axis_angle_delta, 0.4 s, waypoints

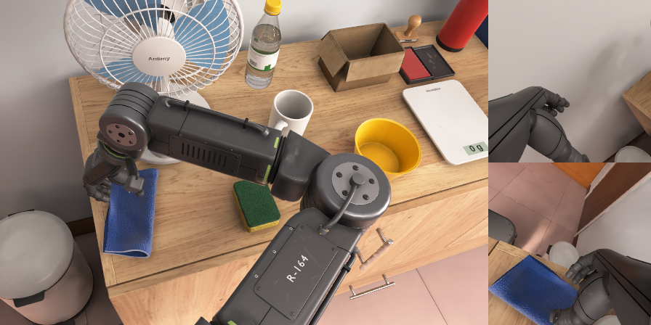R 430 -208 78, -10 -30 -95, 31 90 -32, 47, tips 13 10 104, 18 69 105, 3 69 105, -10 69 102, -23 70 92. L 579 -15 355, 0 0 -100, -100 0 0, 81, tips 13 10 103, 18 -89 104, 3 -90 105, -11 -90 102, -24 -88 86. Camera 64 -219 731, 47 -27 -84, -33 -94 12

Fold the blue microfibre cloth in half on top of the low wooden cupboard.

right position: -1.5 -4.1 6.1; rotation: 0.95 -0.30 -0.01 10.2; gripper: 5.0; thumb: 0.0 -0.2 0.0; index: 0.0 0.2 0.0; middle: 0.0 0.2 0.0; ring: 0.0 0.2 0.0; little: -0.1 0.3 0.0
left position: 0.0 0.0 0.0; rotation: -0.21 -0.96 0.19 0.1
